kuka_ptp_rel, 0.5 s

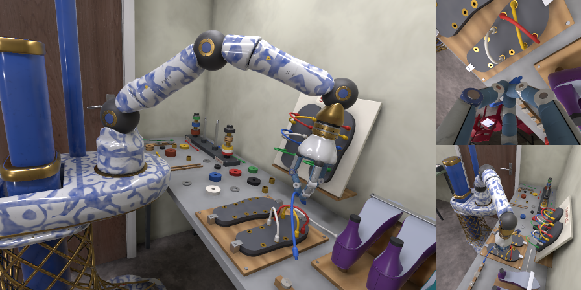R joints 43 47 -6 63 -3 79 22, 423 -413 178, -19 3 -98, 36 -93 -10, 0, tips 0 -6 148, 2 3 144, -8 7 148. Torso joints 533. Base. Camera -55 -769 451, 50 82 -29, 86 -49 9

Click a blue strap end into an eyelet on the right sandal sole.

PTP_REL {A1 1.05, A2 5.51, A3 -4.29, A4 -6.47, A5 5.88, A6 9.06, A7 19.55}
GRIP(17.5)
SET_thumb({thumb_x 0.0, thumb_y -2.0, thumb_z 1.0})
SET_index({index_x 2.0, index_y 1.0, index_z 2.0})
SET_middle({middle_x -2.0, middle_y 1.0, middle_z 2.0})
